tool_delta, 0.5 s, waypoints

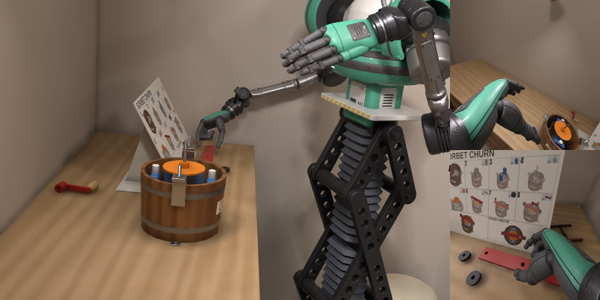R -7 587 1988, -3 79 -61, -100 0 4, 32, tips 15 14 124, 15 79 126, 6 43 74, -10 40 66, -21 39 59. L 172 158 1187, -58 63 51, 70 6 71, 96, tips 15 12 123, 21 -106 124, 4 -106 125, -13 -107 122, -28 -104 102. Base. Camera 645, 2 29 96, 100 -8 0

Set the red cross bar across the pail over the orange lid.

R475499534t500500501i500500500m500500500r500500500l499500500 L500500500 B500500500
